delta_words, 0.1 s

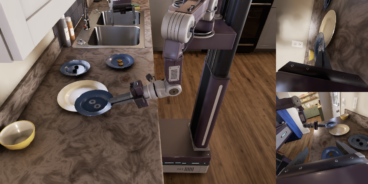R -82 434 1184, 8 47 -88, -100 7 -5, 110. L -105 599 685, -94 33 0, 33 94 0, 4. Camera 665, 0 62 78, 100 0 0

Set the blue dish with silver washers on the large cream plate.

R right 0 tipaway 0 L left 38 away 35 cw 8 tipleft 1 close 4
